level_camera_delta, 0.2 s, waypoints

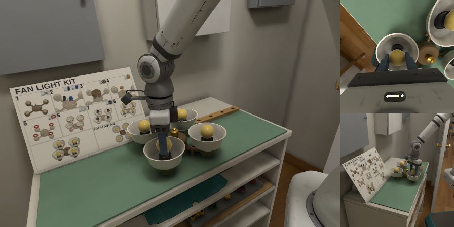R -42 320 468, 0 100 0, 2 0 100, 43. Base. Camera 429, -3 43 90, 100 7 0

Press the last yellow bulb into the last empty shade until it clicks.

R500503500500500500490 B500500500
